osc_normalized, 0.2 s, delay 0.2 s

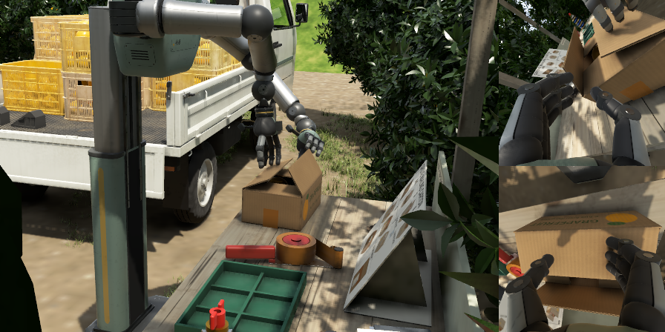R 406 47 163, 13 -17 -98, 6 99 -16, 81, tips 0 -55 145, 23 45 147, 0 45 147, -23 47 146. L 513 208 157, 25 -95 -19, -53 2 -84, 26, tips 0 23 145, 23 -22 145, 0 -21 146, -23 -21 147. Base. Camera 891 -1725 683, -28 92 -28, 95 30 3

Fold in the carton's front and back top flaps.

[-0.057, 0.001, 0.176, 0.000, 0.000, 0.000, 0.13, 0.000, 0.032, 0.001, 0.000, 0.001, 0.000, 0.000, -0.001, 0.000, 0.000, -0.008, -0.002, 0.001, 0.026, 0.187, 0.000, 0.000, 0.000, 0.58, 0.000, 0.000, 0.000, 0.000, 0.000, 0.000, 0.000, 0.000, 0.000, 0.000, 0.000, 0.000, 0.000, 0.000, 0.000]
